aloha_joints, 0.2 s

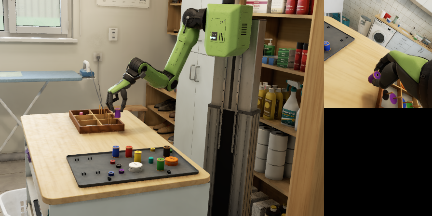R joints 6 17 111 -84 39, 506 -277 129, 5 8 -99, 84 -55 0, 20, tips 15 28 124, 24 63 125, 7 61 125, -10 43 56. Torso joints 869. Base. Camera 1788 928 574, -78 -58 -24, -60 80 5
[0.106, 0.301, 1.939, -1.462, 0.674, 0.20, 0.015, 0.028, 0.124, 0.024, 0.063, 0.125, 0.007, 0.061, 0.125, -0.010, 0.043, 0.056, 0.869, 0.000, 0.000, 0.000]

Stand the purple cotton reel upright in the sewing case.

[0.024, 0.442, 1.989, -1.513, 0.914, 0.05, 0.016, 0.038, 0.122, 0.023, 0.058, 0.124, 0.006, 0.056, 0.123, -0.010, 0.043, 0.056, 0.869, 0.000, 0.000, 0.000]
